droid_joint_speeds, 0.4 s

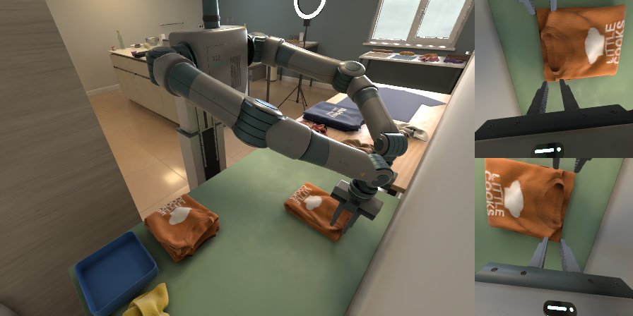R joints 82 6 -115 52 105 -70 -48, 704 -54 71, -12 0 -99, 99 4 -12, 30. L joints 80 14 -106 59 96 -73 -44, 700 114 71, -12 0 -99, -99 -4 12, 30. Torso joints 785. Base. Camera 806 -623 699, -59 57 -57, 71 70 -4

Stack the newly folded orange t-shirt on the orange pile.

[0.19, 0.12, -0.13, 0.45, -0.07, 0.19, 0.31, 0.76, 0.14, 0.13, -0.09, 0.40, -0.09, 0.11, 0.28, 0.76, -0.003, 0.000, 0.000, 0.000]
